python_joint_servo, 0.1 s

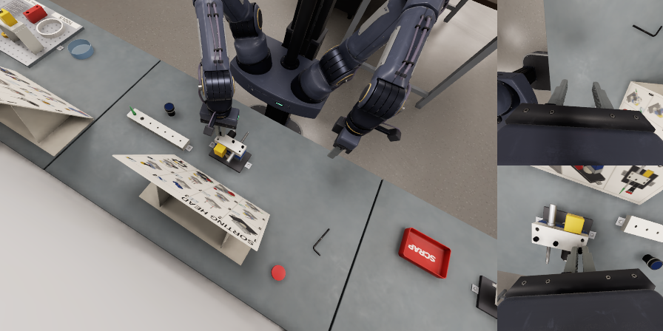R joints -18 43 11 79 -27 70 -160, 508 -31 974, 0 0 -100, 34 -94 0, 8. L joints -28 8 -37 97 -16 73 86, 403 319 1057, 0 0 -100, 100 0 0, 48. Torso joints 495. Base. Camera 838 204 1648, -37 -13 -92, -50 86 9
right.servo_j([-0.321, 0.752, 0.198, 1.381, -0.472, 1.230, -2.801])
right.gripper.move(0.008)
left.servo_j([-0.496, 0.138, -0.651, 1.701, -0.275, 1.282, 1.494])
left.gripper.move(0.048)
torso.move(0.495)
base.move(0.000, 0.000, 0.000)

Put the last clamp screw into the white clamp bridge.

right.servo_j([-0.318, 0.756, 0.197, 1.389, -0.475, 1.217, -2.798])
right.gripper.move(0.000)
left.gripper.move(0.047)
